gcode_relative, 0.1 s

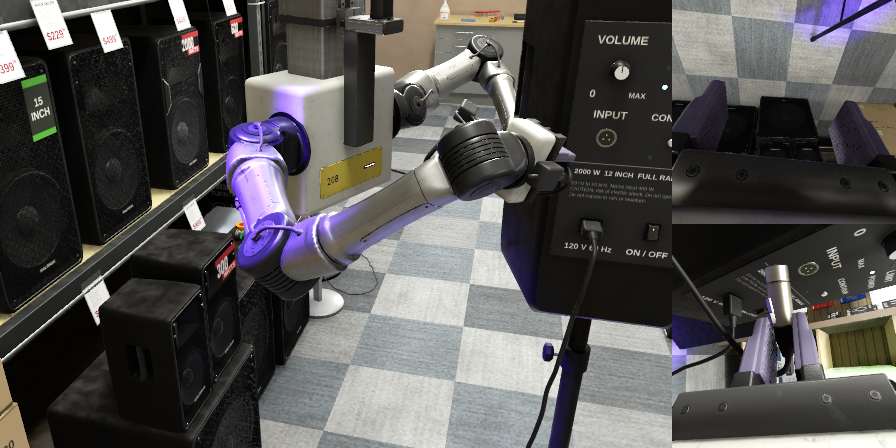R 626 -210 1521, 13 97 -22, 28 18 94, 18. L 279 424 1149, 6 -2 -100, 39 -92 5, 94. Base. Camera 956 -1005 1806, -61 67 -42, 74 67 0

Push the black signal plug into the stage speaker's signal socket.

T1 G91 G1 X7.9 Y7.0 Z1.7 A-1.0 B-0.7 C-3.4 S0.0
